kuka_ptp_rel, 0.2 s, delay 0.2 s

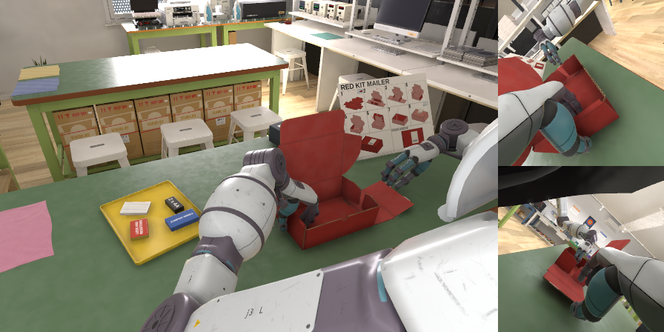R joints 37 38 2 79 108 -92 -95, 628 -371 54, 16 55 -82, -1 83 56, 49, tips 22 24 153, 30 92 155, 5 93 154. L joints 63 31 -53 99 69 -70 -49, 649 9 26, 13 3 -99, 7 100 4, 50, tips 21 -23 153, 30 -92 154, 6 -93 154. Torso joints 466. Base. Camera 54 486 685, 75 -41 -53, -48 -88 -1

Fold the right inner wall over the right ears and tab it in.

R: PTP_REL {A1 0.18, A2 -1.19, A3 -0.17, A4 1.64, A5 0.58, A6 0.38, A7 1.48}
R: GRIP(48.2)
L: GRIP(51.3)
